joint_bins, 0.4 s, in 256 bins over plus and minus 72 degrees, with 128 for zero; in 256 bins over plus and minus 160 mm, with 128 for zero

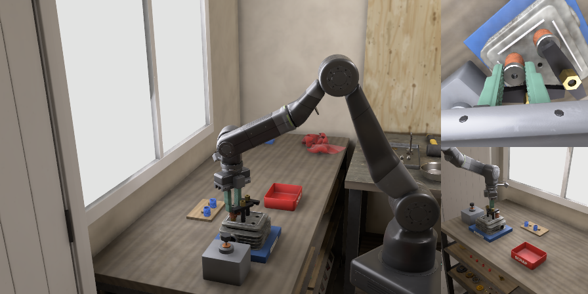R joints -47 38 78 0 64 44, 466 342 141, 0 0 -100, 5 -100 0, 25. Torso joints 438. Base. Camera -633 1105 785, 79 -52 -31, -56 -83 -4

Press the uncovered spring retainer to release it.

128 129 129 128 126 128 0 128 128 128 128
